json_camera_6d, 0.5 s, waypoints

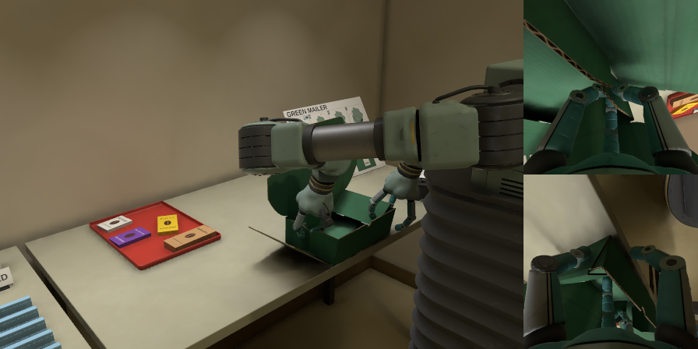R 343 118 1234, -21 82 53, -34 45 -83, 61, tips 0 -41 146, 34 19 146, -34 12 147. L 110 153 1169, -21 81 55, -72 25 -65, 0, tips 0 8 145, 2 -5 145, -8 -3 145. Base. Camera 1367, -3 -94 -33
{"right": {"position": [0.343, 0.118, 1.234], "rotation": [0.916, 0.357, -0.182, -0.340, 0.450, -0.826], "gripper": 0.061, "thumb": [0.000, -0.041, 0.146], "index": [0.034, 0.019, 0.146], "middle": [-0.034, 0.012, 0.147]}, "left": {"position": [0.110, 0.153, 1.169], "rotation": [0.663, 0.527, -0.532, -0.720, 0.251, -0.647], "gripper": 0.000, "thumb": [0.000, 0.008, 0.145], "index": [0.002, -0.005, 0.145], "middle": [-0.008, -0.003, 0.145]}, "base": [0.000, 0.000, 0.000]}

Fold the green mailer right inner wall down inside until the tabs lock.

{"right": {"position": [0.342, 0.118, 1.237], "rotation": [0.916, 0.357, -0.181, -0.339, 0.450, -0.826], "gripper": 0.043, "thumb": [0.000, -0.040, 0.146], "index": [0.034, 0.019, 0.146], "middle": [-0.013, 0.008, 0.144]}, "left": {"position": [0.109, 0.154, 1.173], "rotation": [0.664, 0.525, -0.533, -0.719, 0.253, -0.647], "gripper": 0.023, "thumb": [0.000, -0.012, 0.132], "index": [-0.022, 0.012, 0.123], "middle": [0.019, 0.011, 0.124]}, "base": [0.000, 0.000, 0.000]}
